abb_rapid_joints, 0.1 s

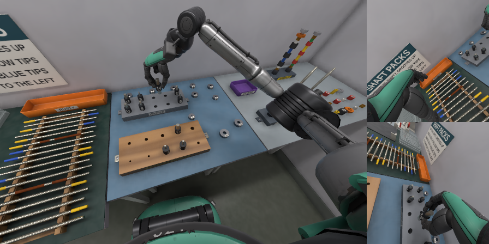R joints 77 28 -54 95 72 -77 -6, 553 -4 132, 1 0 -100, 48 88 1, 15, tips 15 32 124, 24 63 125, 6 63 125, -10 42 57, -22 40 52. L joints 18 66 35 127 75 -104 22, 408 385 247, 0 0 -100, -100 0 0, 96, tips 15 12 123, 21 -106 124, 4 -106 125, -13 -107 122, -28 -104 102. Torso joints 186. Camera 165 -15 421, 57 -14 -81, -18 -98 4
T_ROB_R: MoveAbsJ [76.9,28.2,-53.9,94.9,72.3,-76.8,-6.1], vmax, fine, tool0;
T_ROB_R: g_MoveTo 15.5;
T_ROB_R: Set_thumb [14.9,32.3,123.6];
T_ROB_R: Set_index [24.1,62.9,125.2];
T_ROB_R: Set_middle [6.1,62.6,124.7];
T_ROB_R: Set_ring [-10.1,41.6,56.8];
T_ROB_R: Set_little [-21.5,40.4,51.5];
T_ROB_L: MoveAbsJ [17.7,66.3,35.5,127.2,75.1,-104.0,22.4], vmax, fine, tool0;
T_ROB_L: g_MoveTo 96.0;
T_ROB_L: Set_thumb [15.1,12.0,123.1];
T_ROB_L: Set_index [21.1,-105.7,124.2];
T_ROB_L: Set_middle [4.0,-106.2,125.3];
T_ROB_L: Set_ring [-12.6,-106.9,121.5];
T_ROB_L: Set_little [-28.1,-104.4,102.2];
Set_torso [185.8];

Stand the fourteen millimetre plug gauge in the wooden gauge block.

T_ROB_R: MoveAbsJ [73.7,37.2,-52.3,107.1,75.0,-77.3,-2.4], vmax, fine, tool0;
T_ROB_R: g_MoveTo 0.7;
T_ROB_R: Set_thumb [16.2,41.2,120.9];
T_ROB_R: Set_index [23.0,56.5,123.3];
T_ROB_R: Set_middle [6.0,59.6,123.6];
T_ROB_R: Set_ring [-10.6,42.1,56.4];
T_ROB_R: Set_little [-21.4,41.0,50.9];
T_ROB_L: MoveAbsJ [17.8,66.3,35.5,127.3,75.1,-104.0,22.4], vmax, fine, tool0;
